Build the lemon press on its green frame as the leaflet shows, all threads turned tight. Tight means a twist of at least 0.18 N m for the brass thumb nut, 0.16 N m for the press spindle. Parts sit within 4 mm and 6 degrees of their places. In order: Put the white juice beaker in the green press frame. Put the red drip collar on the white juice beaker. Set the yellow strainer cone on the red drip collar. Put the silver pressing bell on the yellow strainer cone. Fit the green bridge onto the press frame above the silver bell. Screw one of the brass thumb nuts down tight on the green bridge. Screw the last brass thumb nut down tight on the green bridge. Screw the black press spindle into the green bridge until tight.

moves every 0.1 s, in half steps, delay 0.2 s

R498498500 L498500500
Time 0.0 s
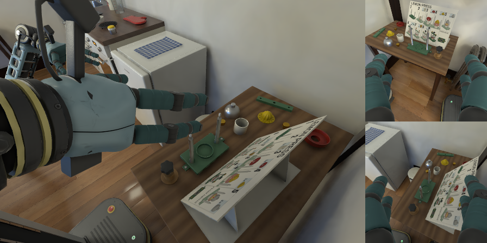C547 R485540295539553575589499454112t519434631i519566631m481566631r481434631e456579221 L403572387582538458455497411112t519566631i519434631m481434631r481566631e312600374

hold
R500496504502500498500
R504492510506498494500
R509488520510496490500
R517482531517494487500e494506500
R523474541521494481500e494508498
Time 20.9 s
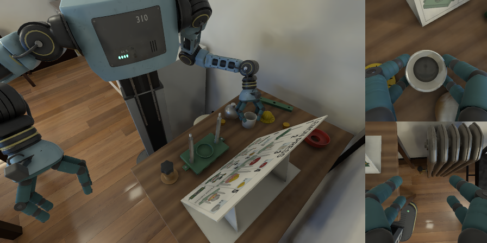C547 R428592282529586459419500441070t519457631i519542631m481543631r481458631e343558334 L565646384505585447400500491044t519530630i519470631m481470631r481531631e501600458

Lm500515497
hold
hold
L500500504
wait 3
L500494502
L500484498
L495460484500502500500
L485438463500504500500e516506493
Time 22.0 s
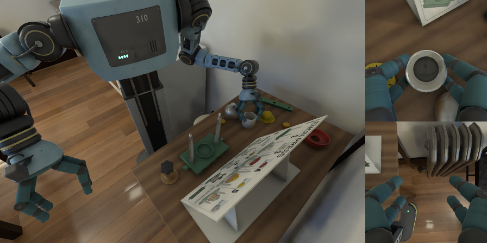C547 R428592282529586459419500441070t519457631i519542631m481543631r481458631e343558334 L565646384505585447400500491044t519530630i519470631m481470631r481531631e501599458

L472428435500508500500e527514479
L461428411498510500500e535524463
L452434392e540530449
L448440386498502500500e538532437
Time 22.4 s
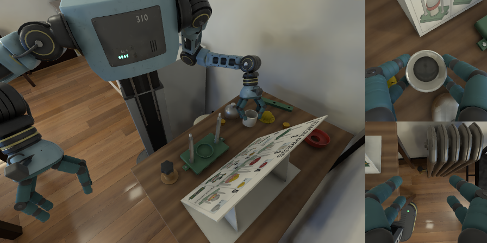C547 R428592282529586459419500441070t519457631i519542631m481543631r481458631e343558334 L563638380504585447400500492044t519530630i519470631m481470631r481531631e503600457

L444446384500494500500e533534427
L442448386500486500500e529532419
L438448388500478500500e543524426
L434446393498468502500e557514430
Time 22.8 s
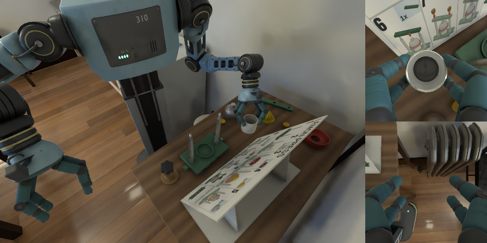C547 R428592282529586459419500441070t519457631i519542631m481543631r481458631e343558334 L555628361503585447400500494044t519530630i519470631m481470631r481531631e509605448

L426444401498458502500e610494442
L419442413498448502500e679460435
L416444437500438502500e713426412
L421452465502430502500e686412383
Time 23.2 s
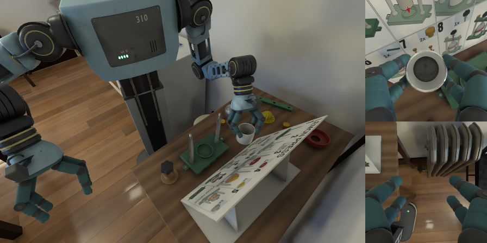C547 R428592282529586459419500441070t519457631i519542631m481543631r481458631e343558334 L544620343511585449402500478044t519530630i519470631m481470631r481531631e518608436

L438464492502432502500e622424384
L452472508502442502500e564448398
L454474512500452504500e539456409
L449476514500458504500e564412396
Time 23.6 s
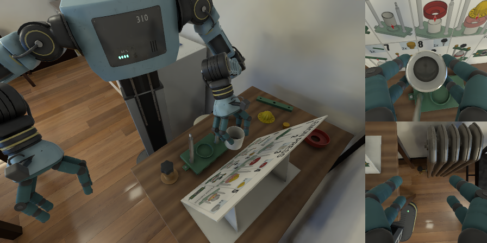C547 R429592282529586459419500441070t519457631i519542631m481543631r481458631e343558334 L531611334529586457416500445044t519530630i519470631m481470631r481531631e548597419

L445480524502456504500e581356375
L447486538504448504500e573320365
L446494556506444504500e537328371
L439510574506444502500e498366384
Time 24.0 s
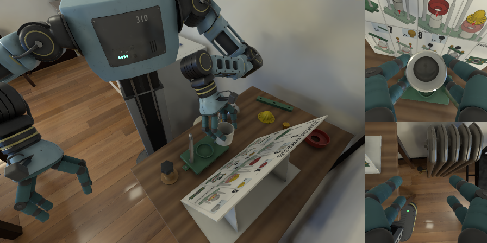C547 R428592282529586459419500441070t519457631i519542631m481543631r481458631e343558334 L522607336538586464433498426044t519530630i519470631m481470631r481531631e557585402

L435532582504456502500e472408403
L439562576504480500500e467442425
L456588554504508500500e468452443
L479604527504536500500e483458465
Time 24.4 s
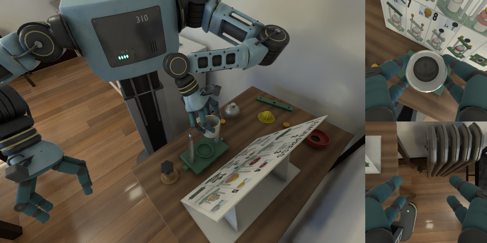C547 R428592282529586459419500441070t519457631i519542631m481543631r481458631e343558334 L513609346545586477458498409044t519530630i519470631m481470631r481531631e560562382

L500606502502554500500e498468488
L515594485502562500500e514482511
L519574479502558500500e523496525
L517552481500548502500e523500529
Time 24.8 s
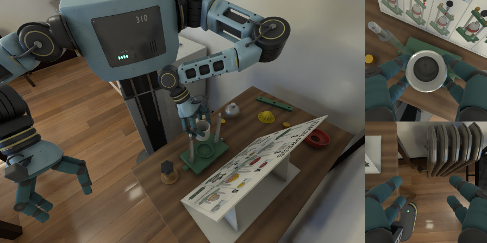C547 R428592282529586459419500441070t519457631i519542631m481543631r481458631e343558334 L507624351544586472447500415044t519530630i519470631m481470631r481531631e556555374

L513532486500534502500
hold
hold
L500500500
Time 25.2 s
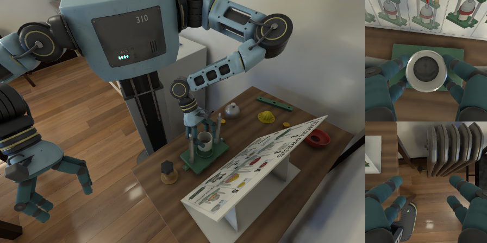C547 R428592282529586459419500441070t519457631i519542631m481543631r481458631e343558334 L510634347534586462425500433044t519530630i519470631m481470631r481531631e559554378

hold
hold
L500506502
L498512502
L498522502500502500500
